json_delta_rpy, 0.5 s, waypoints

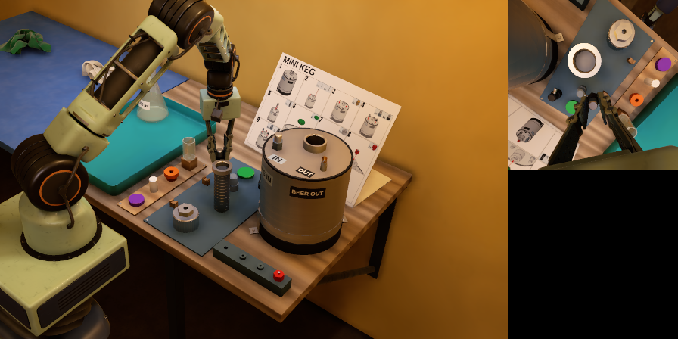R 559 50 910, 0 -1 -100, -77 64 -1, 22. Base. Camera -428 -765 1813, 65 46 -60, 60 -79 5

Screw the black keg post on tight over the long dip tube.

{"arm": {"position": {"x": 52.1, "y": -29.3, "z": 171.2}, "rotation": {"roll": 0.4, "pitch": 0.5, "yaw": 26.6}, "grip": 0.06}, "base": {"forward": 0.0, "left": -0.1, "turn_left": 0.0}}
